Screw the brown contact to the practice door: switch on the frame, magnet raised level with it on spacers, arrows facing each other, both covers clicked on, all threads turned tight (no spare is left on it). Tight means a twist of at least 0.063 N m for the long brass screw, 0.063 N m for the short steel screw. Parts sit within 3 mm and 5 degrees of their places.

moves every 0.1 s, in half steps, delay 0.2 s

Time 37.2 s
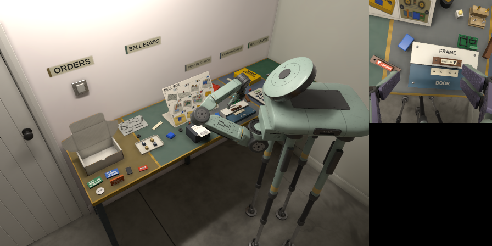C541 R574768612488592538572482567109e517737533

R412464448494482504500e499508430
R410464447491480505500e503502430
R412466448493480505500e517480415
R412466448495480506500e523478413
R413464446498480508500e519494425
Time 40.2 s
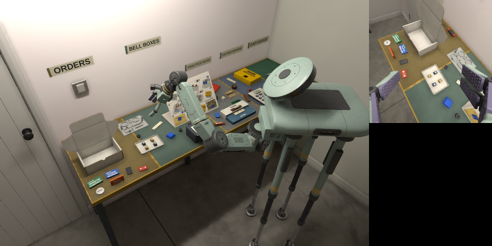C541 R453718537437577506497490599109e535729479

R498532530497508501500
R497554552496514500500
R496572567496518500500
R494582575495522502500
R493584577495524502500
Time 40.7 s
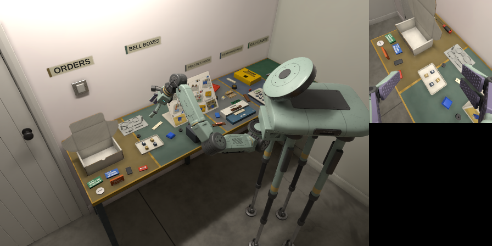C541 R452729547437577509506493600109e531734479

R494582575495522502500
R496582576494522499500e471540523
R498584577489522490500e467534540
R498586577486522480500e465524558
R497584574483522467500e462516582
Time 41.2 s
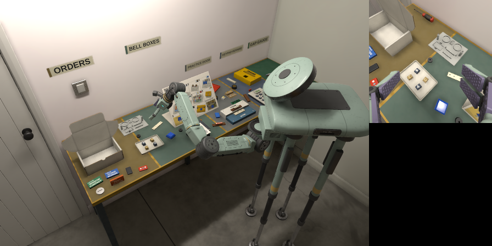C541 R450752568441579517527500596109e523744486

R498584572482524460500e460518599
R500586573481524457500
R498586572478524458500
R499586566479522461500
R499584557480520463500
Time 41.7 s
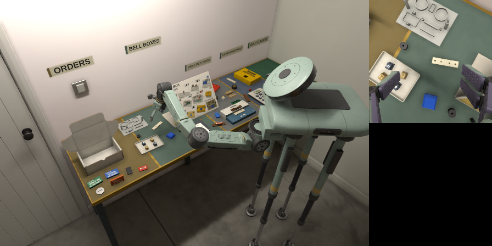C541 R450775588477597510548502588109e514748514

R499568538486516473500
R502544519492508485500
R500522504496504494500
hold
hold
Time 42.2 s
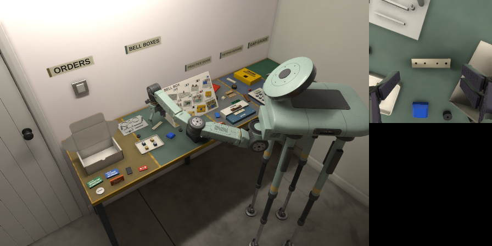C541 R450791597500600500559500581109e513753537

hold
hold
R499508502500498500500
R499518502
R499532502
R499540502
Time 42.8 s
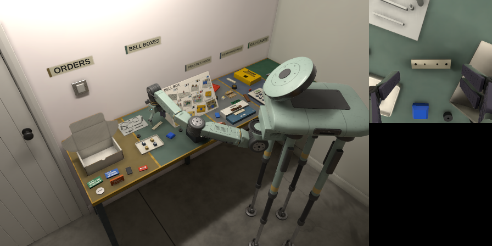C541 R450793597500600500559500581109e513754536

R502538501
R500530500
R498520499
R500512500
hold
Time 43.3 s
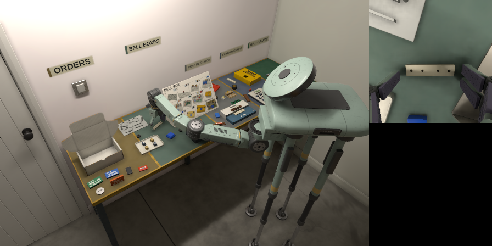C541 R450801597500600500559500581109e512758534

hold
R500500500500500500474
hold
hold
hold
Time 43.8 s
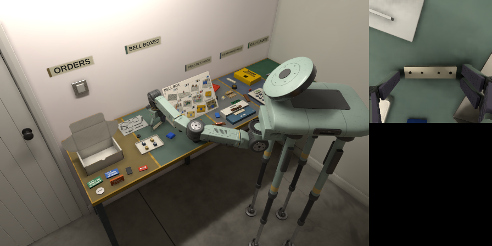C541 R450802597500600500559500581103e512759534

hold
hold
hold
hold
hold
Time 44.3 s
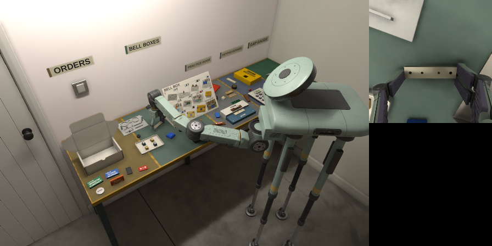C541 R450802597500600500559500581092e512759534

hold
R498482499
R499458497501498503500
R501430489505494512500
R501410476512488521500
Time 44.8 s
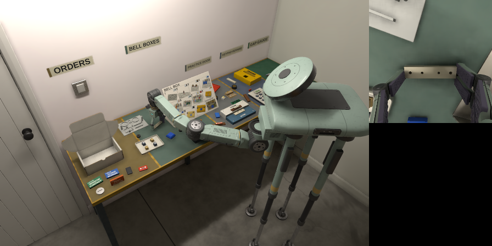C541 R450796597498600501558501582092e512756534

R500400460518482531500
R501406447520478537500e512476381
R502408436523476540500
R501412434523478540500
R500414431521478539500
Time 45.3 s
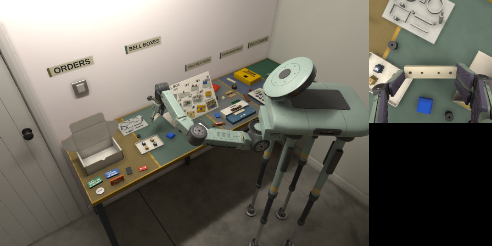C541 R450773586468594513543502590092e515748507

R502414428519478538500
R502418428515478528500
R503416426514478518500
R503418426511478505500e526476466
R506420425507478499500
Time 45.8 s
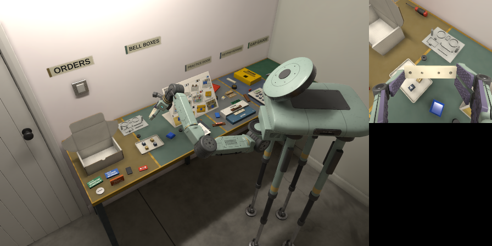C541 R451749566439577517523496597092e525742483

R504420424504478496500
R503418426504478497500
R505422427505478498500
R506424429505478498500
R504442446504484500500
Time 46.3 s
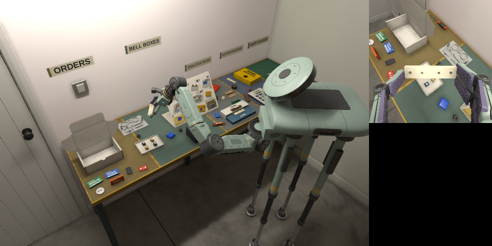C541 R452727546437577509502490599092e532732479

R502460465502490501500
R500482482500494500500
hold
hold
hold
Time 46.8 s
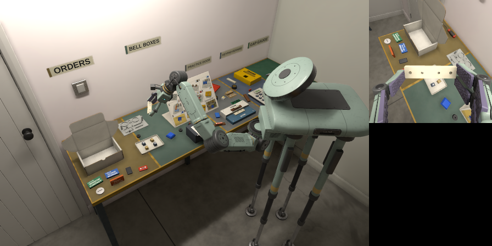C541 R453718537437577505493488599092e535727479

R500500500
R506502505500502500500
R521508512500504500500
R541518525498508499500
R563526540497512496500e500516487
R578532550496516496500
